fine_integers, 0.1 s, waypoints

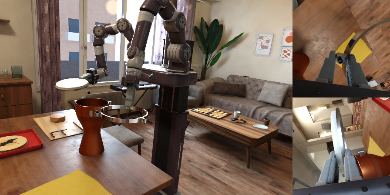R 406 -254 339, 88 45 -12, -11 -6 -99, 17. L 417 244 321, 24 20 -95, 70 63 32, 26. Base. Camera 945 935 575, -65 -72 -24, -75 65 8
40598,-25401,33897,-15040,9170,-8188,1689,41662,24414,32123,12100,27112,4328,2615,0,0,0

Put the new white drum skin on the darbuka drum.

40666,-22124,33992,-15216,8456,-7628,31,41712,24366,32290,12082,27072,4407,0,18,-5,-3
